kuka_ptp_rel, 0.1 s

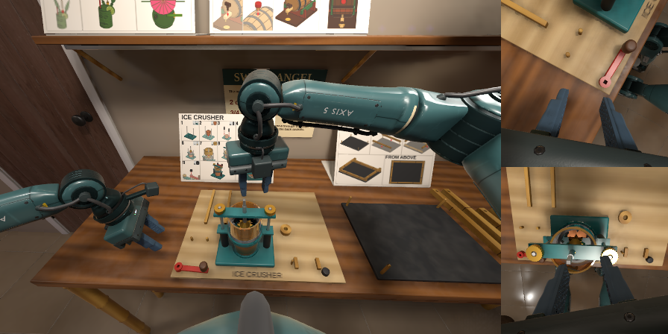R joints 101 17 -86 101 -83 92 70, 410 -1 266, 8 3 -100, 25 -97 -1, 40. L joints 65 76 -77 123 -91 66 -30, 372 253 118, 9 -33 -94, -96 -26 0, 41. Torso joints 408. Base. Camera 116 2 550, 80 2 -61, 2 -100 0

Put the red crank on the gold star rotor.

R: PTP_REL {A1 -0.92, A2 4.50, A3 0.06, A4 3.36, A5 -1.26, A6 -0.85, A7 -5.10}
L: PTP_REL {A1 -1.45, A2 -0.47, A3 -1.00, A4 1.04, A5 -1.86, A6 -1.19, A7 -0.65}
